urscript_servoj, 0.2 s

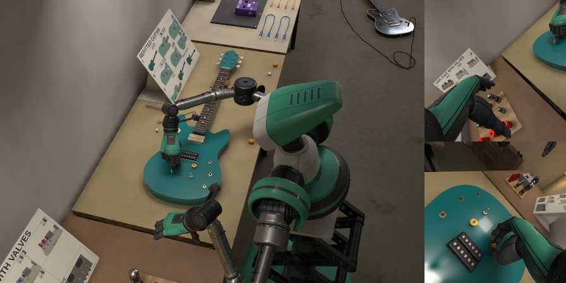R joints 101 24 -82 73 116 -78 -64, 550 5 58, 1 -2 -100, -36 93 -2, 11, tips 13 33 123, 24 60 124, 6 59 124, -10 41 62, -21 40 56. L joints 0 70 73 128 92 -113 20, 336 415 259, 0 0 -100, -100 0 0, 96, tips 15 12 123, 21 -106 124, 4 -106 125, -13 -107 122, -28 -104 102. Torso joints 143. Base. Camera -25 992 1400, 26 -62 -74, -93 -36 -3
servoj([1.7560, 0.4115, -1.4272, 1.2794, 2.0205, -1.3634, -1.1159]) # right
rq_move(226) # right
set_thumb([0.013, 0.033, 0.123]) # right
set_index([0.024, 0.060, 0.124]) # right
set_middle([0.006, 0.059, 0.124]) # right
set_ring([-0.010, 0.041, 0.062]) # right
set_little([-0.021, 0.040, 0.056]) # right
servoj([0.0021, 1.2208, 1.2761, 2.2259, 1.6048, -1.9665, 0.3460]) # left
rq_move(0) # left
set_thumb([0.015, 0.012, 0.123]) # left
set_index([0.021, -0.106, 0.124]) # left
set_middle([0.004, -0.106, 0.125]) # left
set_ring([-0.013, -0.107, 0.122]) # left
set_little([-0.028, -0.104, 0.102]) # left
set_torso([0.143])
set_base([0.000, 0.000, 0.0000])

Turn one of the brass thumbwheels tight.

servoj([1.7769, 0.5734, -1.4871, 1.5647, 1.8164, -1.0562, -0.5265]) # right
rq_move(255) # right
set_thumb([0.017, 0.041, 0.122]) # right
set_index([0.024, 0.058, 0.124]) # right
set_middle([0.005, 0.056, 0.123]) # right
set_ring([-0.010, 0.041, 0.059]) # right
set_little([-0.021, 0.039, 0.055]) # right
servoj([0.0009, 1.2217, 1.2740, 2.2241, 1.6029, -1.9644, 0.3446]) # left
set_base([0.000, 0.000, -0.0002])
